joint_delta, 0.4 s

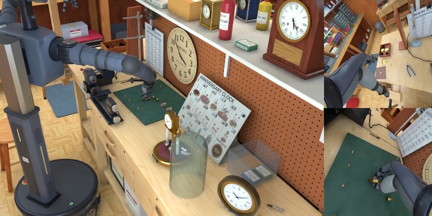R joints 85 85 -121 97 120 -24 -53, 435 -435 26, 0 0 -100, 79 61 0, 6, tips 15 35 125, 24 55 126, 7 57 125, -10 40 64, -21 39 58. L joints 109 43 -71 102 78 -98 56, 540 176 456, 0 0 -100, -100 0 0, 96, tips 15 12 123, 21 -106 124, 4 -106 125, -13 -107 122, -28 -104 102. Torso joints 718. Base. Camera -1114 -1381 1111, 74 40 -54, 48 -88 0

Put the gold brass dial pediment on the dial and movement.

R510510506510478486521494t502515495i498491496m499493497r500500496l501501497 L500501500501500500500500 B500500500
